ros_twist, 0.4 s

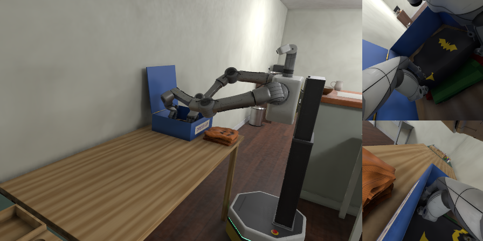R 609 167 833, 0 6 -100, 0 100 6, 7, tips 17 40 133, 25 61 135, 8 65 135, -11 65 132. L 794 169 842, 14 6 -99, 0 100 6, 8, tips 17 -40 133, 25 -62 136, 6 -67 135, -11 -70 134. Base. Camera -85 1692 1426, 44 -84 -31, -87 -48 7

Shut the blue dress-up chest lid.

right_twist: {linear: {x: -0.003, y: 0.009, z: 0.003}, angular: {x: 0.22, y: 0.00, z: 0.00}}
right_gripper: {position: 0.039}
right_thumb: {thumb_x: -0.002, thumb_y: -0.014, thumb_z: 0.001}
right_index: {index_x: -0.003, index_y: 0.021, index_z: 0.000}
right_middle: {middle_x: -0.005, middle_y: 0.016, middle_z: -0.002}
right_ring: {ring_x: 0.000, ring_y: 0.013, ring_z: -0.003}
left_twist: {linear: {x: 0.000, y: 0.020, z: 0.005}, angular: {x: 0.24, y: 0.01, z: 0.00}}
left_gripper: {position: 0.039}
left_thumb: {thumb_x: -0.001, thumb_y: 0.012, thumb_z: 0.002}
left_index: {index_x: -0.001, index_y: -0.014, index_z: -0.002}
left_middle: {middle_x: 0.000, middle_y: -0.014, middle_z: 0.000}
left_ring: {ring_x: 0.000, ring_y: -0.008, ring_z: -0.004}
cmd_vel: {linear: {x: 0.000, y: 0.000}, angular: {z: 0.000}}
